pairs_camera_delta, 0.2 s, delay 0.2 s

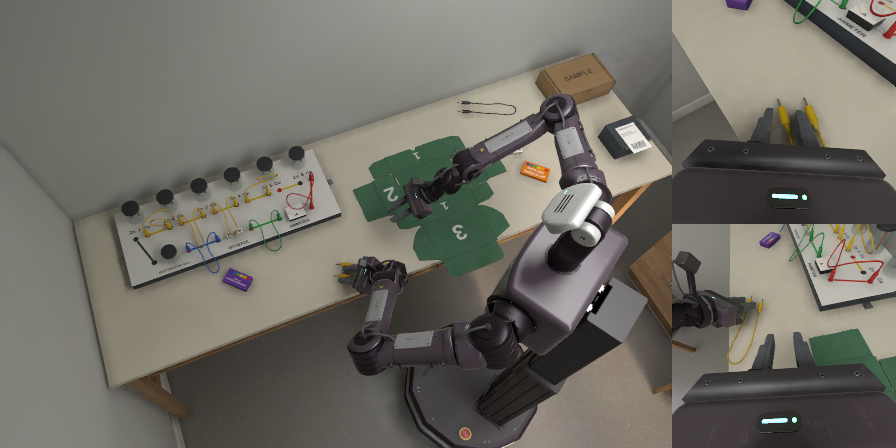R 180 -31 1823, -74 46 49, -25 -86 44, 27. L 28 166 1865, -72 7 69, 33 -84 43, 31. Base. Camera 2612, 0 -45 -89

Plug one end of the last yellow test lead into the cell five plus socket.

R: position x=+0 y=+0 z=+0 | L: position x=+0 y=+0 z=+1 grip=-31 | base forward=+0 left=+0 turn_left=+0.0
